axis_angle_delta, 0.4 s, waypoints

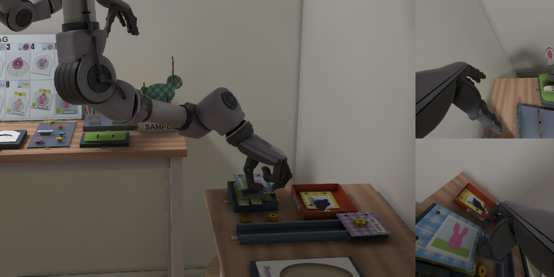R 362 -441 50, -4 -10 -99, 69 -73 5, 9, tips 15 28 109, 22 60 110, 5 44 69, -12 41 61, -27 39 55. L 593 425 282, 0 0 -100, -100 0 0, 96, tips 15 12 123, 26 -105 124, 5 -106 125, -16 -106 122, -40 -102 103. Base. Camera -656 -1325 609, 65 69 -31, 73 -68 0

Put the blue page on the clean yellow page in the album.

right position: 0.0 0.0 -0.8; rotation: 0.82 -0.50 0.26 0.2; gripper: 0.0; thumb: 0.0 0.2 -0.1; index: -0.1 -0.2 -0.1; middle: 0.0 0.0 0.0; ring: 0.0 0.0 0.1; little: 0.0 0.0 0.0
left position: 0.0 0.0 0.0
base: 0.0 0.0 0.0
